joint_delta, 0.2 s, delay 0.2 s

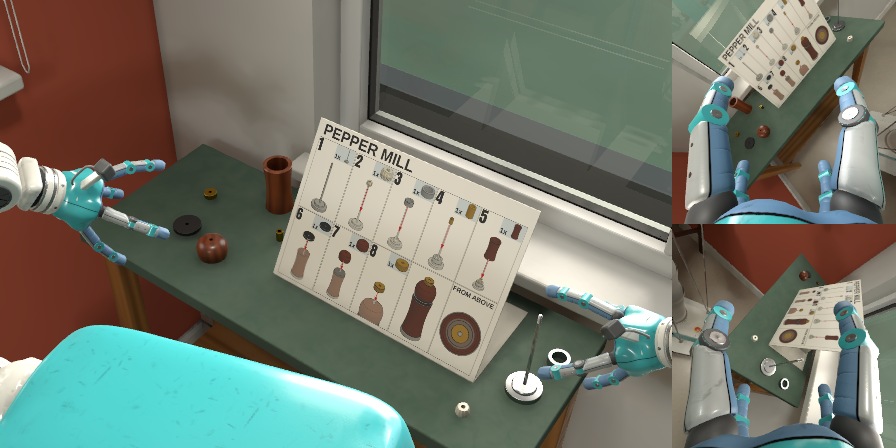R joints 11 64 26 113 -61 89 -126, 369 -357 271, 28 80 -54, 94 -34 -2, 126, tips 0 -73 123, 72 0 123, 0 72 123, -72 0 123. L joints -46 105 72 137 -71 42 -65, 358 257 327, 59 -54 -60, -56 -81 18, 126, tips 0 73 123, 73 0 123, 0 -73 123, -73 0 123. Torso joints 439. Camera -427 -298 1121, 71 24 -66, 32 -95 0

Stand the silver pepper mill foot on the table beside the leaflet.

R501500500500500500500500 L669441307457423547624500
